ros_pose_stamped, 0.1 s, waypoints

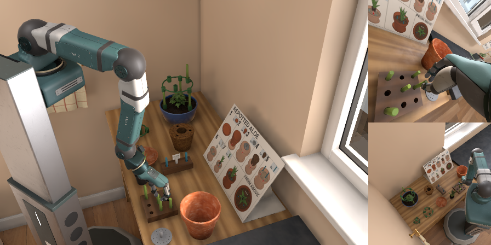R 143 -377 114, 0 0 -100, 18 -98 0, 15, tips 15 32 125, 21 63 125, 4 61 126. Base. Camera -568 -1023 1164, 65 47 -60, 57 -82 -3
pose: {position: {x: 0.1432, y: -0.3773, z: 0.1141}, orientation: {x: 0.996, y: 0.090, z: 0.000, w: 0.001}}
gripper: {position: 0.0151}
thumb: {thumb_x: 0.0150, thumb_y: 0.0318, thumb_z: 0.1246}
index: {index_x: 0.0208, index_y: 0.0626, index_z: 0.1255}
middle: {middle_x: 0.0039, middle_y: 0.0613, middle_z: 0.1257}
base: {forward: 0.0000, left: 0.0000, turn_left: 0.000}

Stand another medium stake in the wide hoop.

pose: {position: {x: 0.1444, y: -0.3775, z: 0.0994}, orientation: {x: 0.996, y: 0.093, z: -0.004, w: 0.002}}
gripper: {position: 0.0034}
thumb: {thumb_x: 0.0151, thumb_y: 0.0380, thumb_z: 0.1246}
index: {index_x: 0.0210, index_y: 0.0565, index_z: 0.1255}
middle: {middle_x: 0.0039, middle_y: 0.0540, middle_z: 0.1257}
base: {forward: 0.0001, left: 0.0000, turn_left: 0.000}
